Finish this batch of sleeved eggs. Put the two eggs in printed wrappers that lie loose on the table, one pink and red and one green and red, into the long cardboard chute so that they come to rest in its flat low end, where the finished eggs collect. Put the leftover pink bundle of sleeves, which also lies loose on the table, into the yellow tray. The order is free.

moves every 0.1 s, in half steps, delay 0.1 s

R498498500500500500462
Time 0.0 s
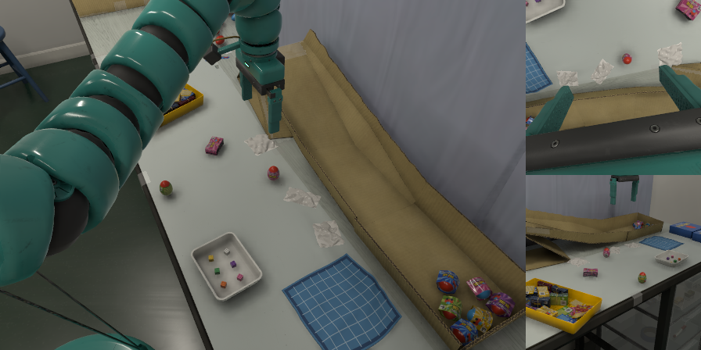C546 R496619413500600500455500589110e464561370

R489506501500500498500e480512507
R477520500503500495500e447530515
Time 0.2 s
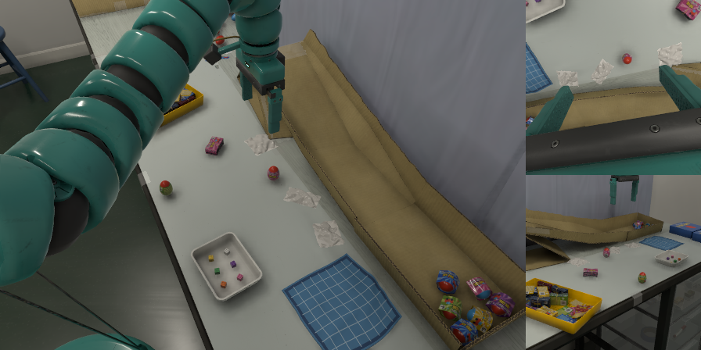C546 R496619413500600500455500589110e464561370

R461534500504500491500e410544520
R445546498505502487500e382550517
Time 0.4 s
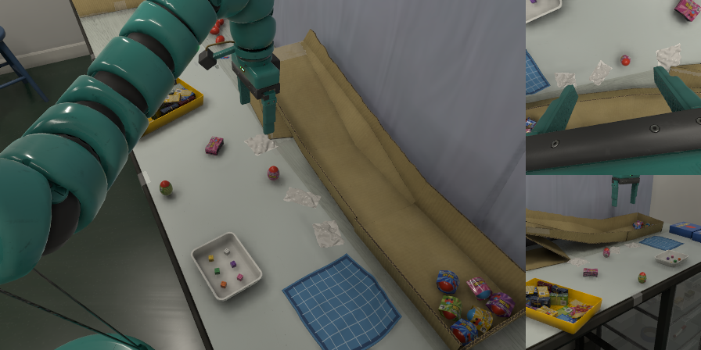C546 R493622414502600502455499589087e459564371

R433552497506502483500e371548512
R422552497507502481500e361546501
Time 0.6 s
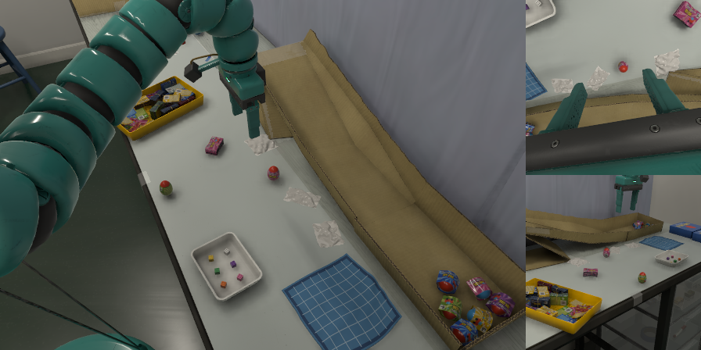C546 R487627414507600505456499590072e447569373

R413548494505502481500e357544492
R408544495505502479500e360540481
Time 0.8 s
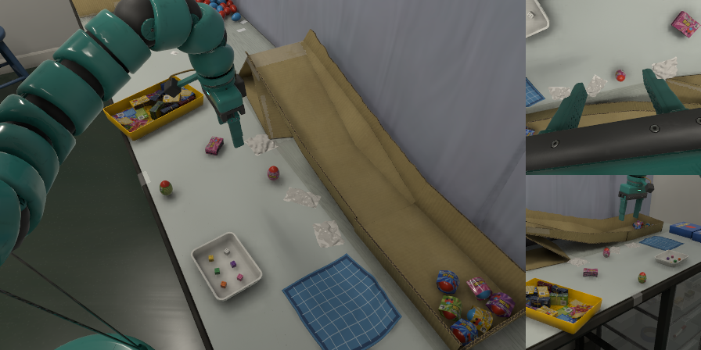C546 R479633413513599508456499590072e432574374

R408538495507502479500e367538470
R413530494507502481500e381540465
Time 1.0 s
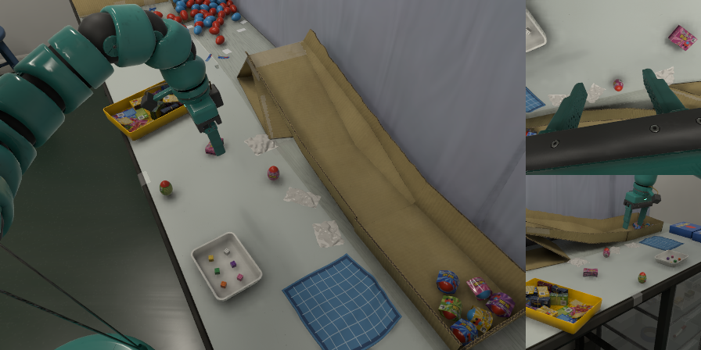C546 R469637413520598510457500590072e417578372

R415528495506502483500e398546461
R414524496507502481500e406552455
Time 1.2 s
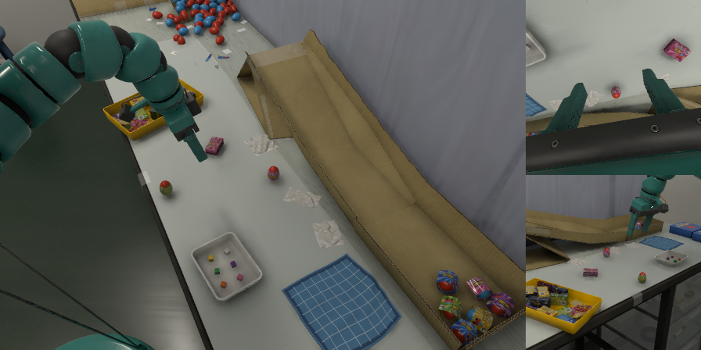C546 R460641412526596512458500591072e405583368

R412522498507502481500e414558449
R412520498507502481500e421550447
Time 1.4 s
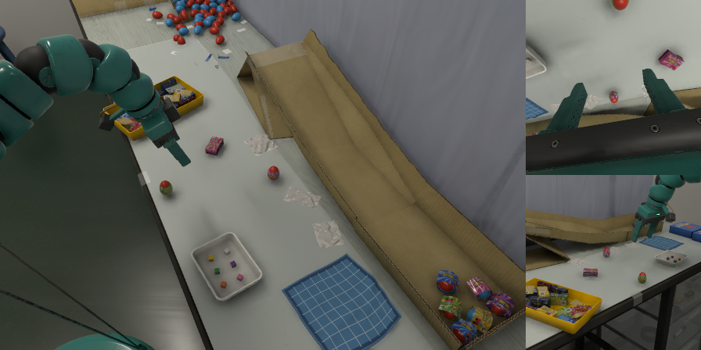C546 R451643412532594515458500591072e395588364

R416518497508502484500e427530448
R435514498507502487500
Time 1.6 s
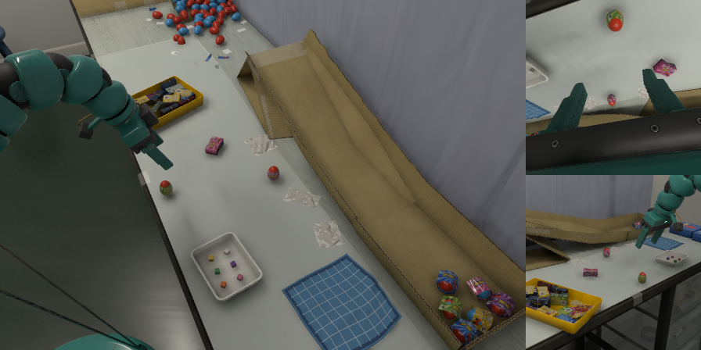C546 R441645411538591517459500591072e386593358

R453510498504500493500
R475506500501500496500
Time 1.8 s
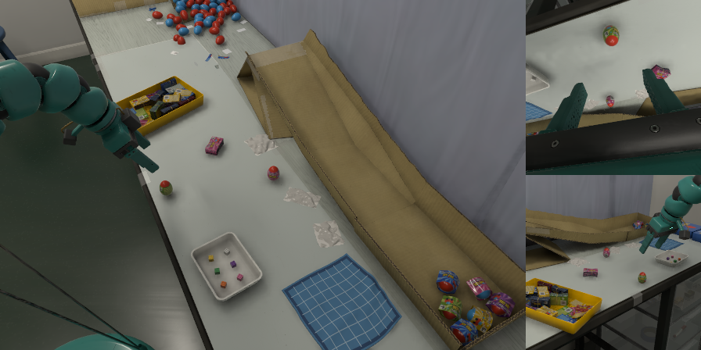C546 R435647411542589519460500591072e379595353

R492502500
hold
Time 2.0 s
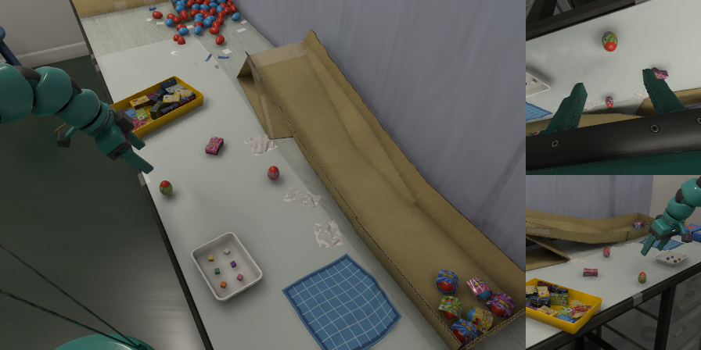C546 R433647411543588519460500591072e377596352

hold
hold
R500508500e498510500
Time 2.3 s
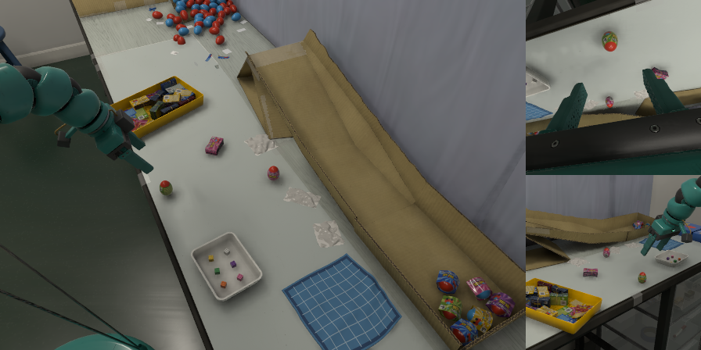C546 R433647411543588519460500591072e377596352

R500524500e498526500
R500540500e500540498
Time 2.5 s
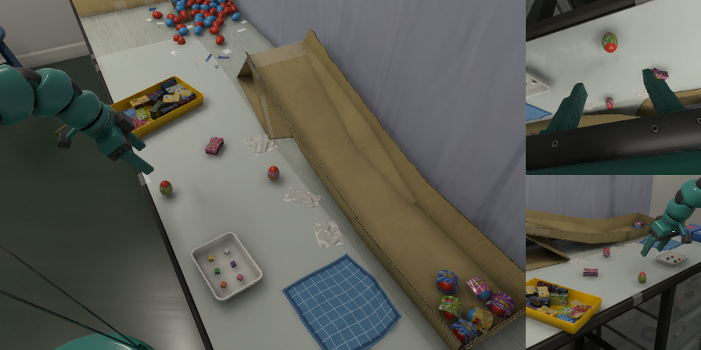C546 R433649411543588519460500591072e377597352

R500548500e500546498
R498550500e500546498
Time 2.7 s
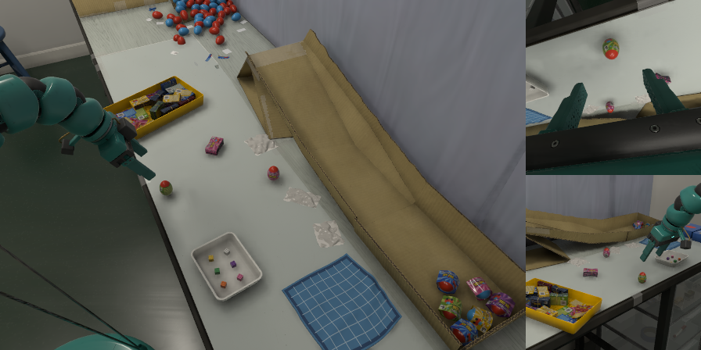C546 R433654411543588519459500591072e377601352

R498544500e499544498
R500532500e498536501
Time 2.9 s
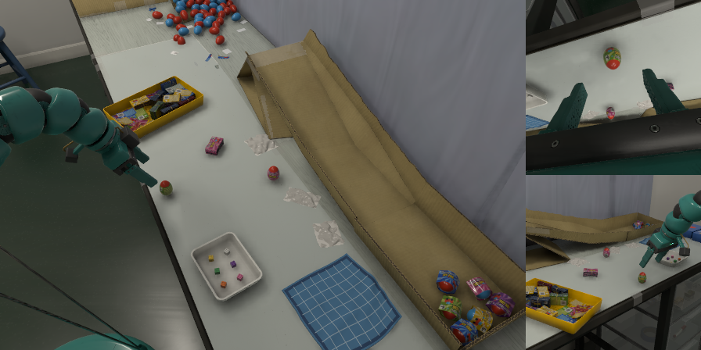C546 R433659411543588519460500591072e377606352

R500516500
hold
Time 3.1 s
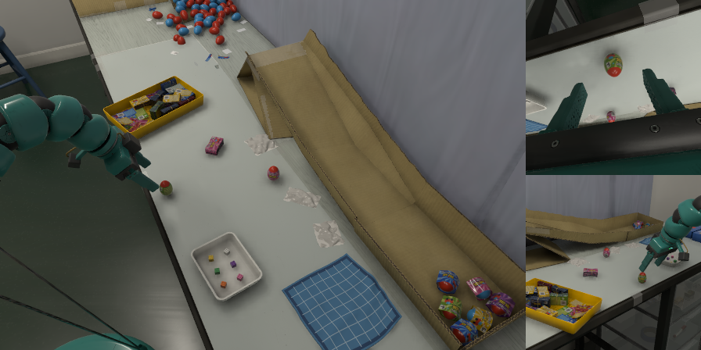C546 R433662411543588519460500591072e377610352

hold
hold
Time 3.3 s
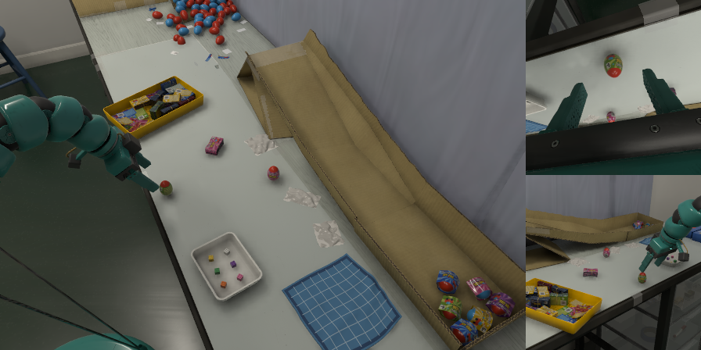C546 R433662411543588519459500591072e377611352

hold
R505510503
R513522507
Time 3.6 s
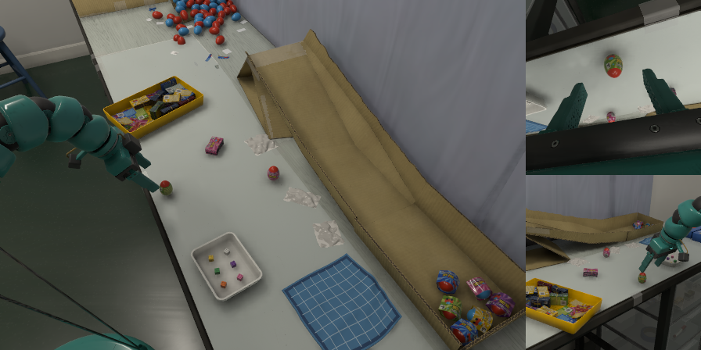C546 R433662411543588519459500591072e377611352

R520534509
R522542510
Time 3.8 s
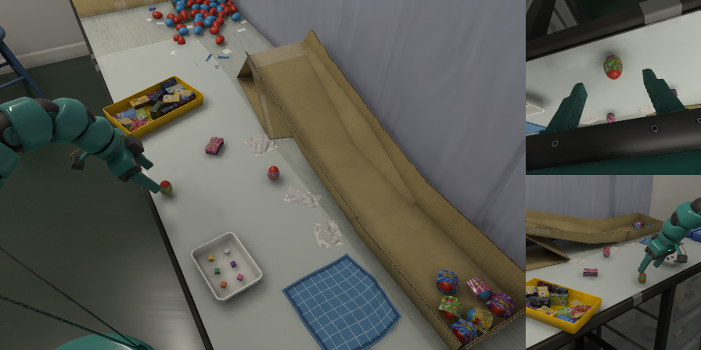C546 R435665412543588519460500591072e379612352

R521544507
R515544506
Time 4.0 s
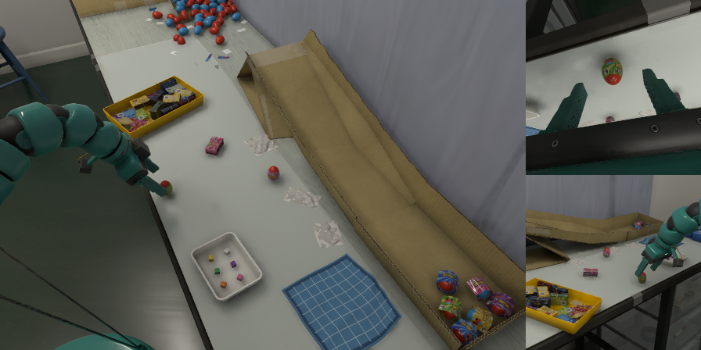C546 R437669413543588519460500591072e382615353

R511536505
R509524504
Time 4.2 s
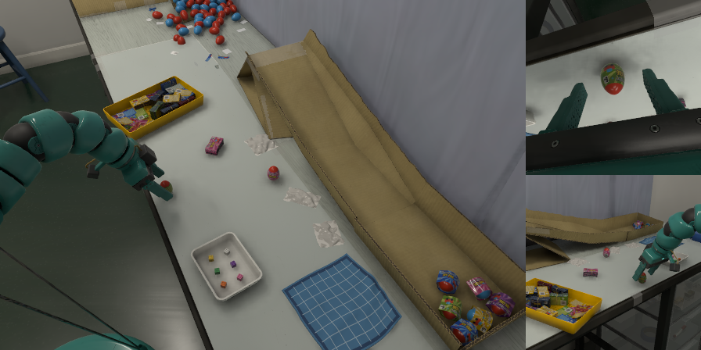C546 R439674414543588518460501592072e384617354

R504512501
R500504500
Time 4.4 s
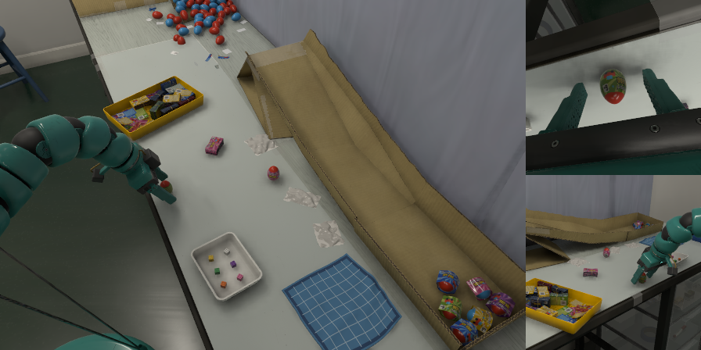C546 R440677414543588519460500591072e386619354

hold
R500498500500500500460
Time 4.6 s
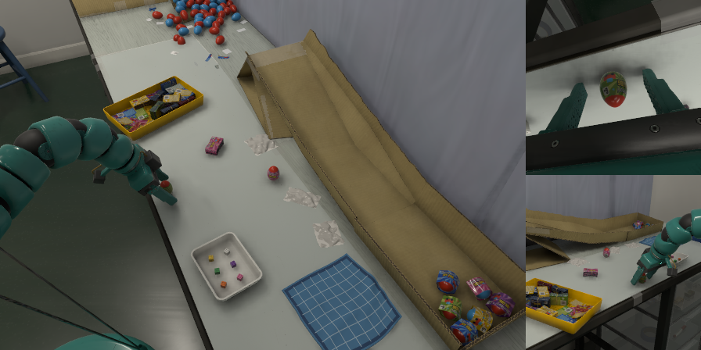C546 R440677414543588519460500591072e386619354

R498500500500500500460
R498500500500500500460
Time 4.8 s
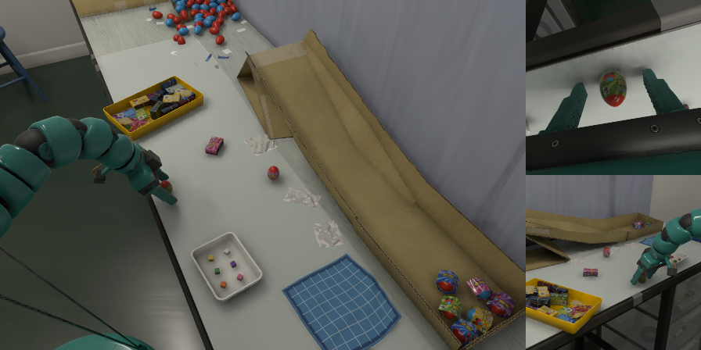C546 R440677414543588519460500591072e386619354

R498500500500500500460
hold
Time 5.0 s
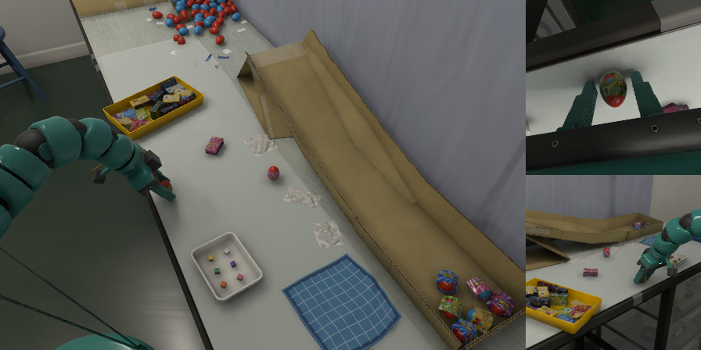C546 R440677414543588519460500591034e386619354

hold
hold
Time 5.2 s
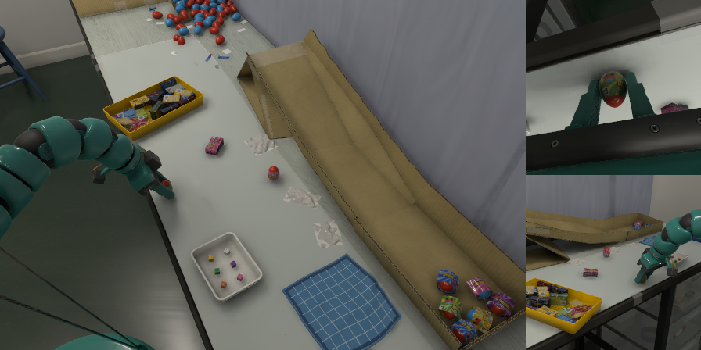C546 R440678414543588519460500591030e386619354

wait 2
R500498500500500500495
hold
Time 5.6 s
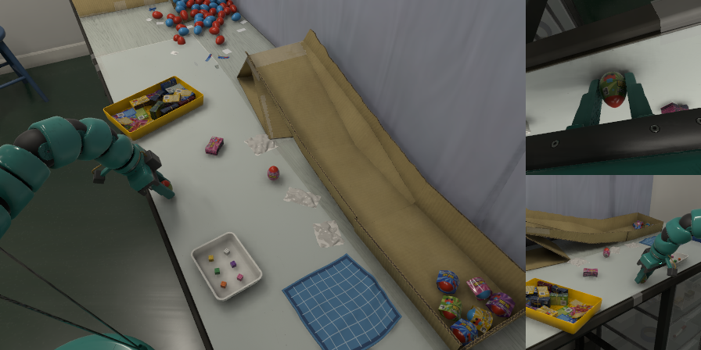C546 R440677414543588519460500591030e386619354

hold
hold
R500482500
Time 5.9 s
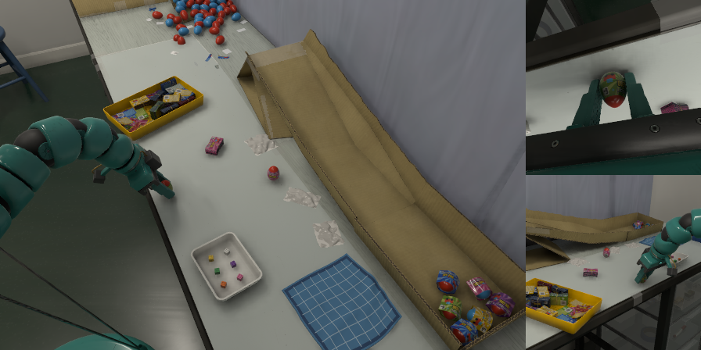C546 R440677414543588519459500591030e386619354

R504460499
R516436494
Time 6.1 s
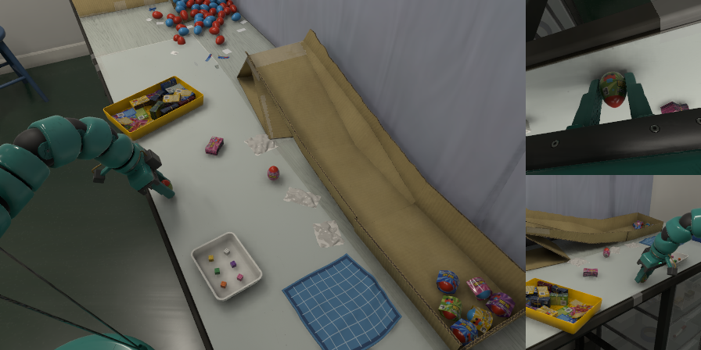C546 R440676414543588519459500591030e386618354

R532426488
R559440478498500501500
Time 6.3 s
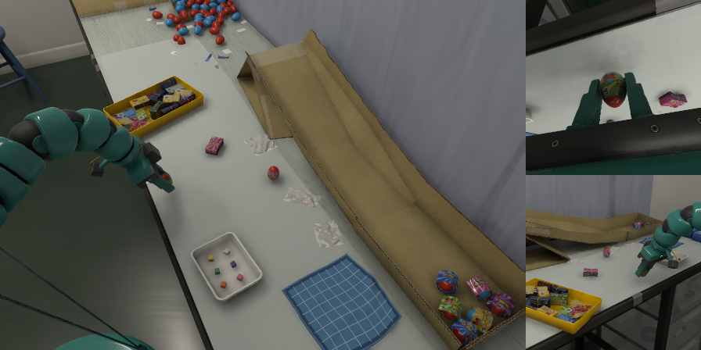C546 R442669414542588520459499591030e385615355

R585460468
R598478465498500501500
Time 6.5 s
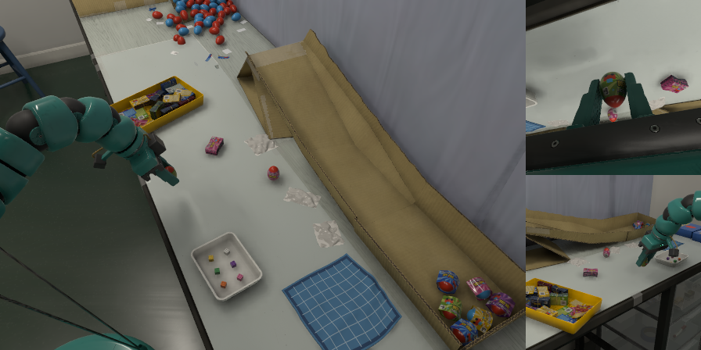C546 R448662411542589519459499591030e387612356

R601488462e563498512
R601494462498500501500e567498511
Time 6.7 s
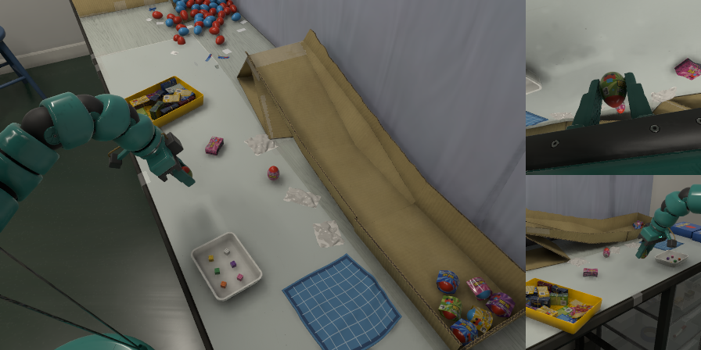C546 R458660408541589519459499591030e393612357

R599496461
R599494461500500502500
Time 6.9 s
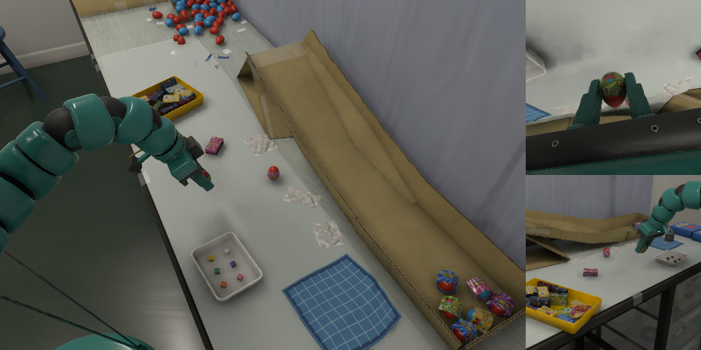C546 R469659403540590518459500591030e400612358

R599494461500500502500
R600492464500500502500
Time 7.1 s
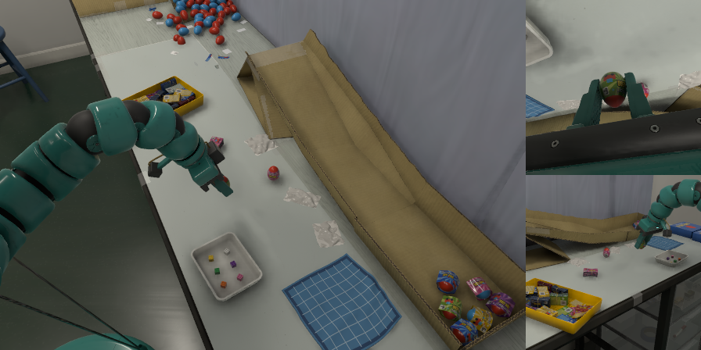C546 R480659399539590518459500591030e409612359

R600492464500500502500
R601492462500500502500
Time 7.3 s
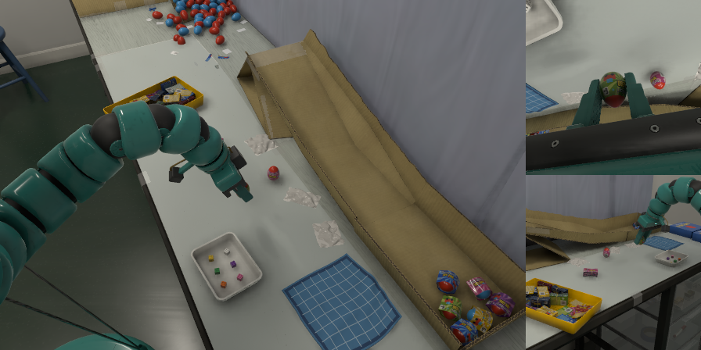C546 R491659395539591517459500591030e418613359

R597494461500500502500
R594494462500500502500
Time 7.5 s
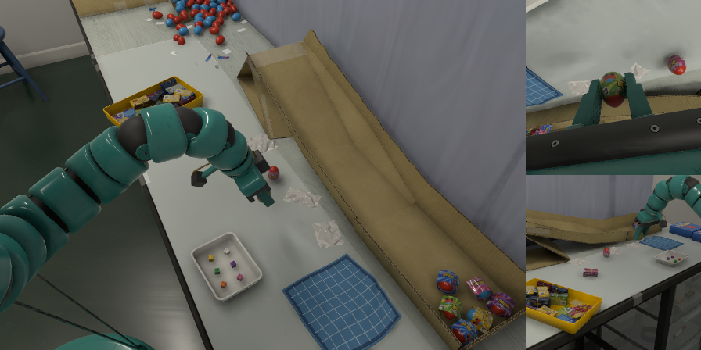C546 R502658391538591517459500591030e428613359

R596494463500500502500
R599490461500500502500
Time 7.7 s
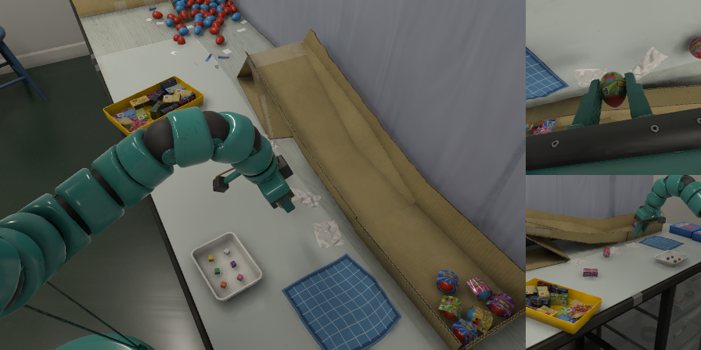C546 R512658387537591517459500591030e439613358

R600490464
R598492463500498502500
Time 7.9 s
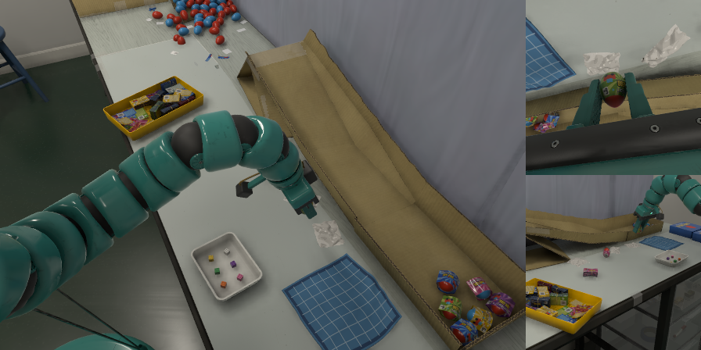C546 R524657383536592516459500591030e450612356

R598490463
R598490463500500500500
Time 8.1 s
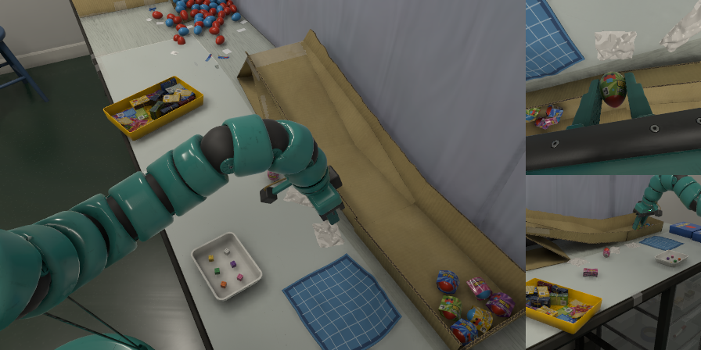C546 R534657378535592516459500591030e461611352

R598490465500500500500
R598488465
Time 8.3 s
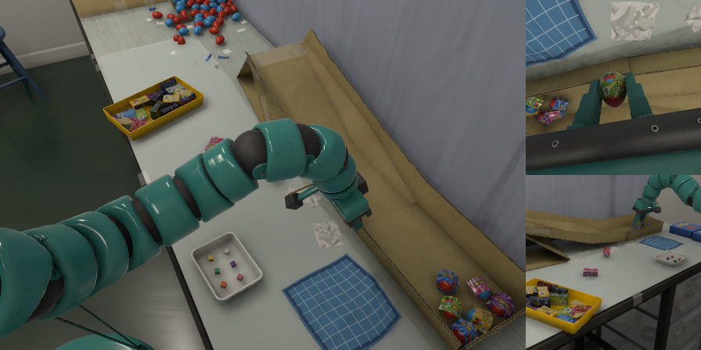C546 R545657374534593515459500591030e472609348

R596494465501498502500
R595502467
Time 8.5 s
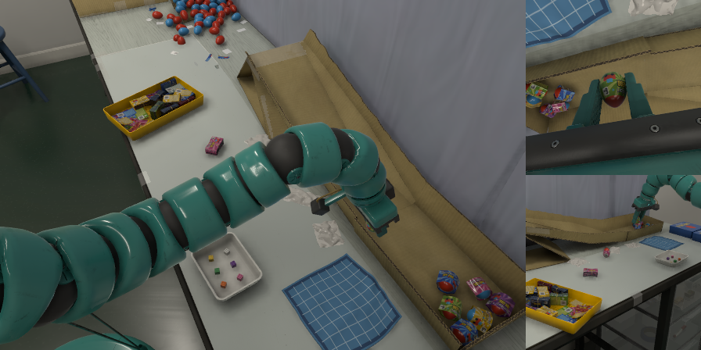C546 R556656370534593515459501591030e483606343

R588516469502500500500
R555544479500500502500
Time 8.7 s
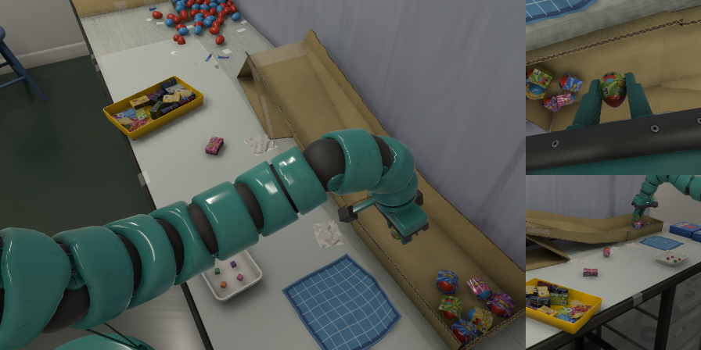C546 R567656366532593515458500591030e494601337

R523566489
R504564501e515520489
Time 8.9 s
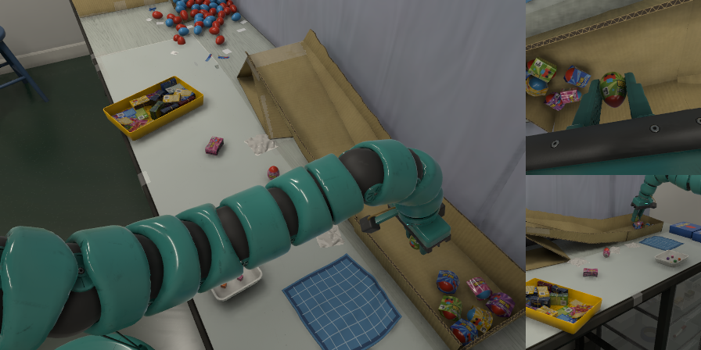C546 R574661363531594514458500591030e503598332

R495554505502500499500
R495544505
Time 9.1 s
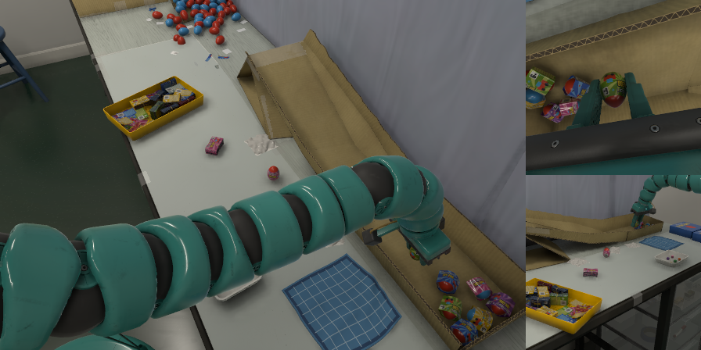C546 R575669362531594514458500591030e505600330

R496532507500500498518
R497516503
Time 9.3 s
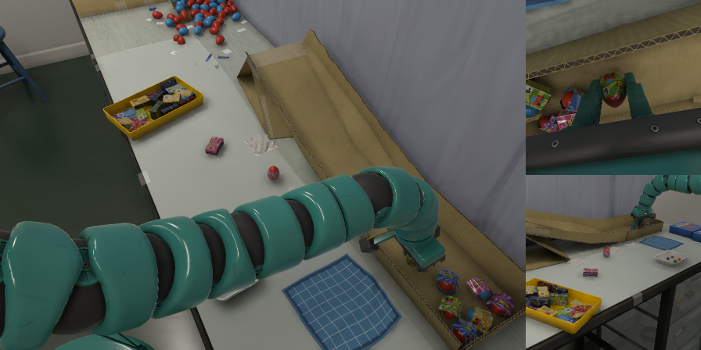C546 R575674362531594514459500591030e506601330

hold
hold
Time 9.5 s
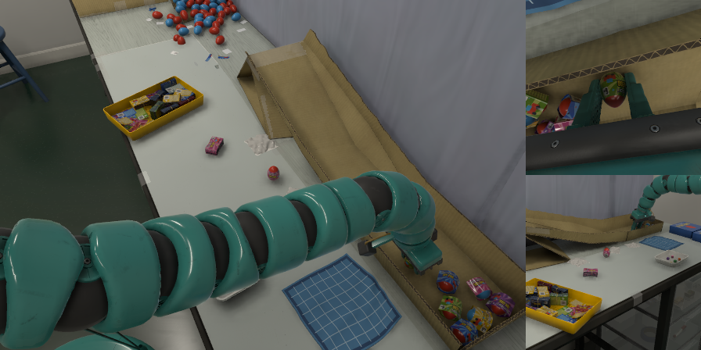C546 R575677363531594514459500591030e506601330

hold
hold
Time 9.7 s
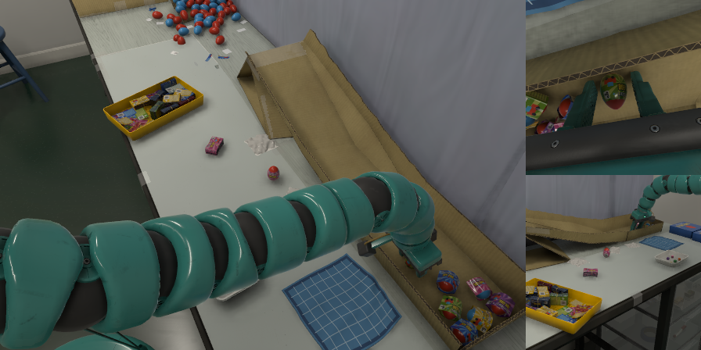C546 R575677363531594514459500591048e506602330

hold
hold
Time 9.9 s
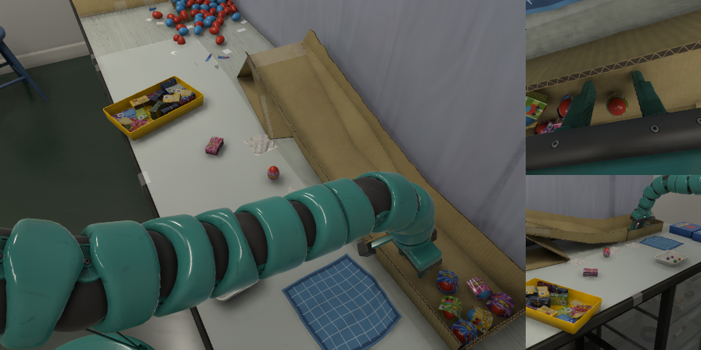C546 R575677363531594514459500591048e506602330

R498498501
hold
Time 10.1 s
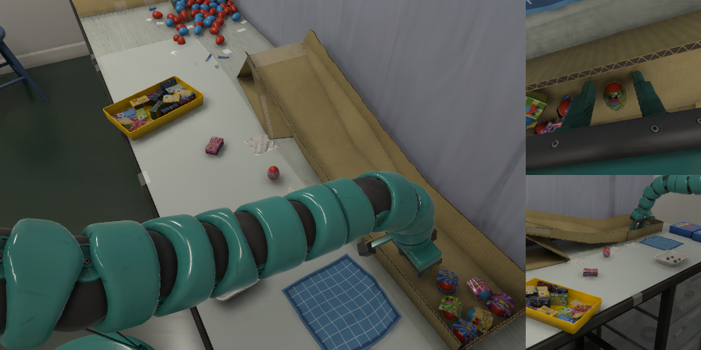C546 R575677363531594514459500591048e506602330

R497496503
hold
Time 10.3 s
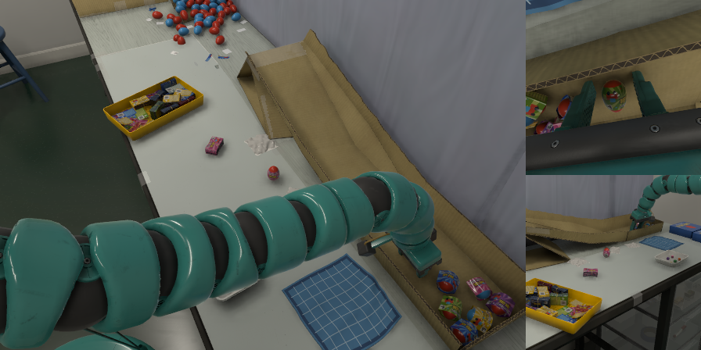C546 R575677363532594514459500591048e506602330

R496496501
hold
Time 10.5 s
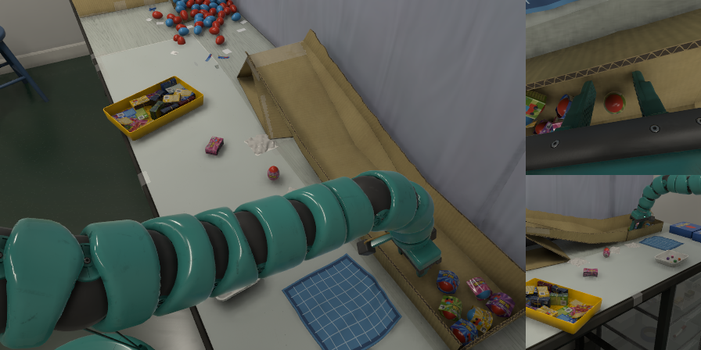C546 R575677363532594514459500591048e506601330

hold
hold
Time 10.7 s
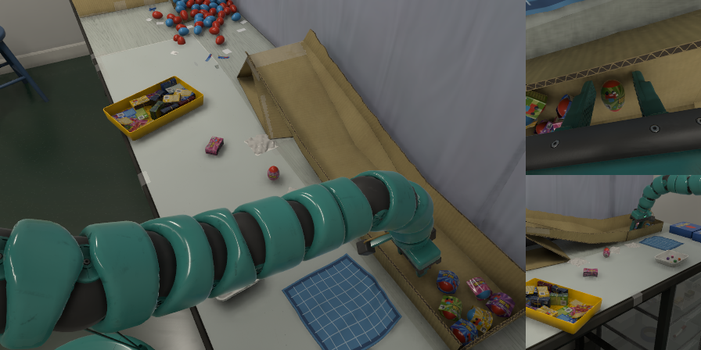C546 R575676363532594514459500591048e505602330

hold
hold
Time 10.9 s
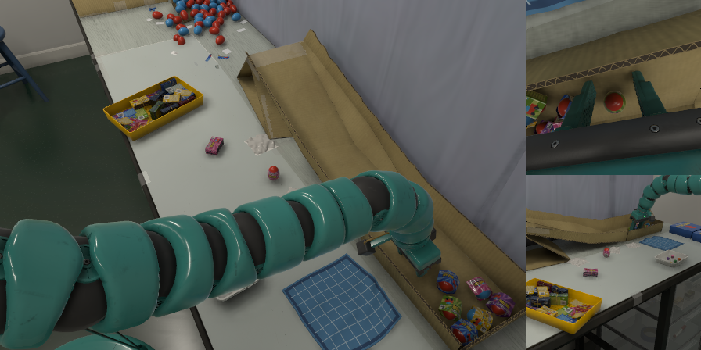C546 R575677363532594514459500591048e506602330

hold
hold
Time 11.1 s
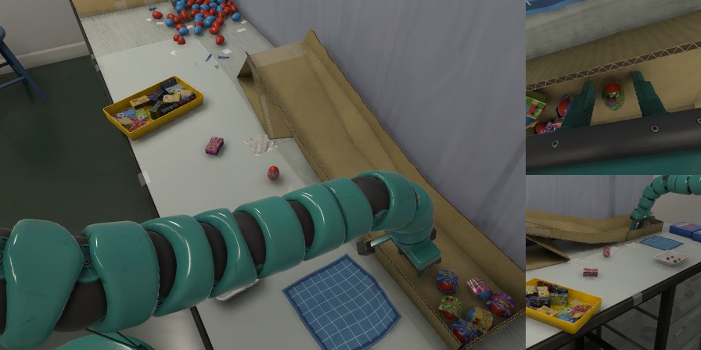C546 R575677363532594514459500591048e506602330

hold
hold
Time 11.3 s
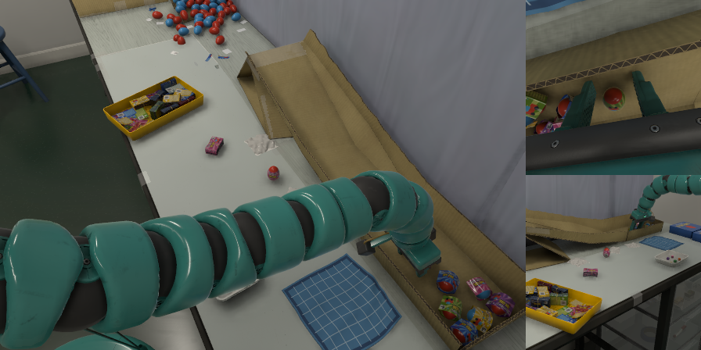C546 R575676363532594514459500591048e506602330

hold
hold
